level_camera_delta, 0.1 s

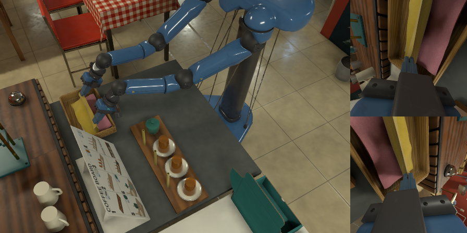R -446 1256 1065, -56 77 -30, -68 -64 -36, 2. L -353 1257 892, -56 77 -30, 68 64 36, 2. Base. Camera 2130, 2 81 59, 100 -3 0

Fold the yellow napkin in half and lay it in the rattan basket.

R508508504503500494498 L508507504504500493498 B500500500
